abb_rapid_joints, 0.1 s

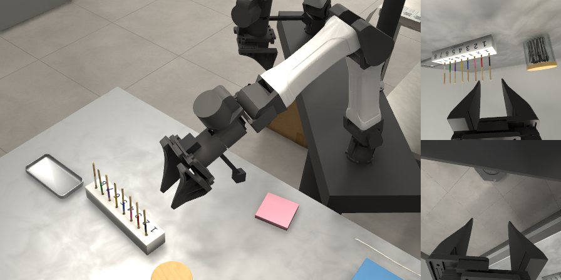R joints 53 32 68 79 92 50, 270 27 106, 4 0 -100, -5 100 0, 75. L joints -27 16 105 1 91 0, 524 534 126, 76 39 -52, -46 89 0, 45. Camera 499 1192 885, -5 -73 -68, -100 4 4
T_ROB_R: MoveAbsJ [53.1,31.6,68.3,78.8,91.8,50.2], vmax, fine, tool0;
T_ROB_R: g_MoveTo 75.0;
T_ROB_L: MoveAbsJ [-26.6,16.0,104.6,0.9,90.7,0.2], vmax, fine, tool0;
T_ROB_L: g_MoveTo 45.0;

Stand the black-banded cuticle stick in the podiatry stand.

T_ROB_L: MoveAbsJ [-26.5,8.0,110.5,2.5,90.8,0.2], vmax, fine, tool0;
